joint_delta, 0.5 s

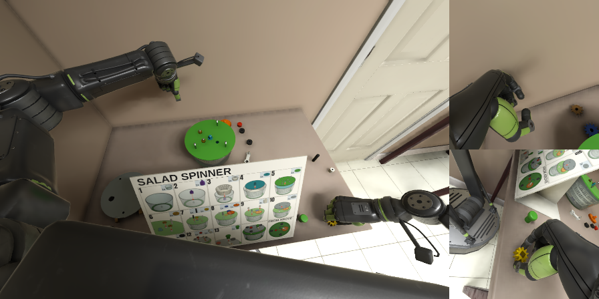R joints 69 90 -110 113 120 -42 -92, 254 -333 16, 0 0 -100, 5 100 0, 12, tips 15 29 125, 15 68 126, 7 44 74, -10 40 66, -21 39 59. L joints 84 46 -86 93 49 -81 78, 590 272 192, 1 0 -100, -88 -48 -1, 9, tips 17 -30 106, 18 -65 108, 6 -44 74, -10 -40 66, -22 -39 60. Torso joints 452. Base. Head 9 56. Camera 93 10 608, 55 8 -83, 15 -99 0

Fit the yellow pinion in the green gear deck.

R522522533530481460551488t501517495i502483496m500500494r500500495l501501496 L500500500500500500500501t500500500i500500500m500500500r500500500l500500500 B500500500
